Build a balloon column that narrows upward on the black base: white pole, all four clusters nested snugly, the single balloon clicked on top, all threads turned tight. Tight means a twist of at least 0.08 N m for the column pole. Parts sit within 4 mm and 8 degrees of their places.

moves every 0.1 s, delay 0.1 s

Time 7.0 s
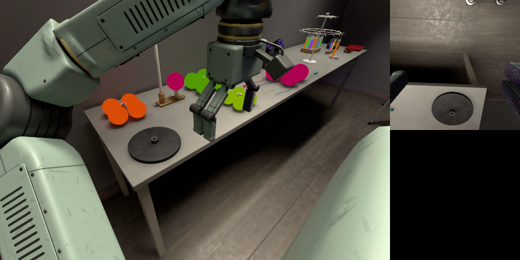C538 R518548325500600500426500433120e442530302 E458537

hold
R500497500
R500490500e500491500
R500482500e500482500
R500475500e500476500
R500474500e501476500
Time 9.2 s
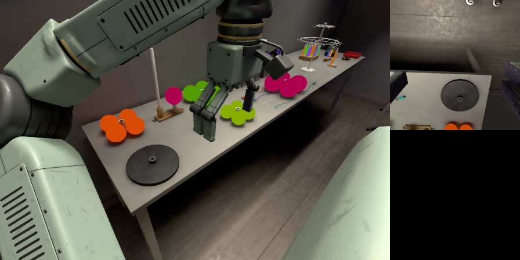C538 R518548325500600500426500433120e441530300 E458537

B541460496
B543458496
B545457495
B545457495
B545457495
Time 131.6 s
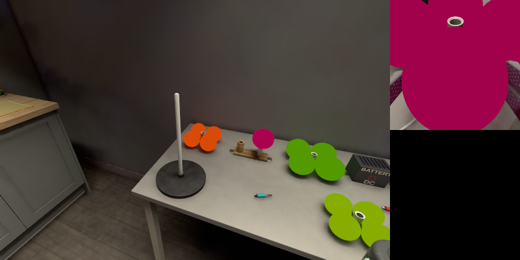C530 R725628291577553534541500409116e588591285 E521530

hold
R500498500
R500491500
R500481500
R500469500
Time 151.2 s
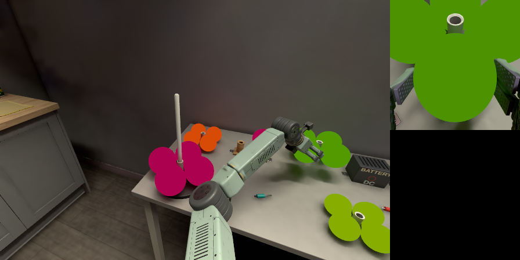C530 R621613406569564534545500410098e512603333 E521530

R499482497
R497470492
R495459488
R494450484
R493447482
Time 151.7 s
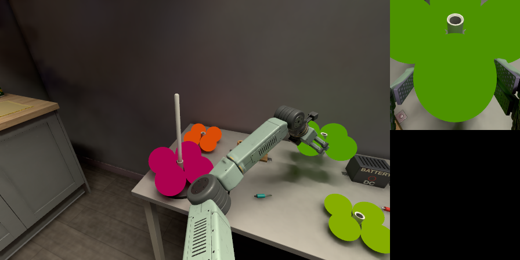C530 R619595402569564534545500411098e510595334 E521530

R494446482
R493443481e499473502
R493444481
R494446481
R494445482
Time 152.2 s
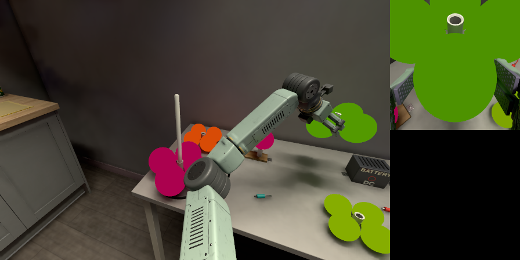C530 R616567392569564534545500411098e509580335 E521530

R493447483
R493450484
R495456485
R496467489
R497479493
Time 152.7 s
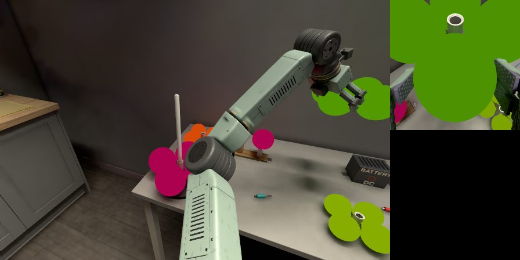C530 R613543384569564534545500410098e510565334 E521530

R499489497
hold
R500500500
hold
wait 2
B500501500
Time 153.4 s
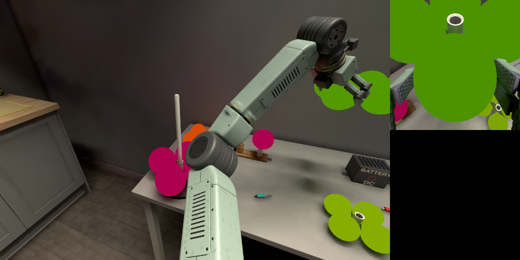C530 R612540383569564534545500410098e511563333 E521530

B500504500
B499508500
B499513500
B498517500
B497521500
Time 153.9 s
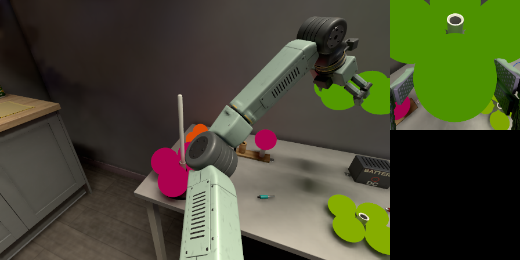C530 R612541383569564534545500410098e511563333 E521530

B497525500
B497529499
B496531499
B496534500
B496537500
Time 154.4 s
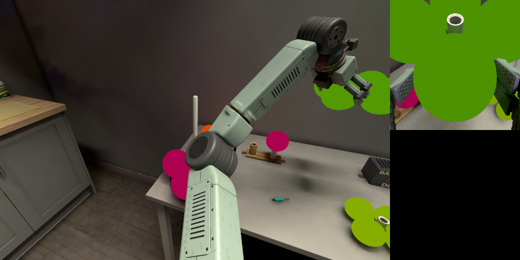C530 R612541383569564534545500410098e512563333 E521530

B496540499
B495542499
B494544500
B494544500
B495545500
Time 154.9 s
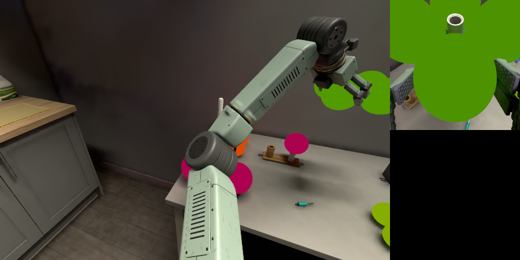C530 R612540383569564534545500410098e511563333 E521530

B495545499
B495546499
B495545499
B495544500
B495544500
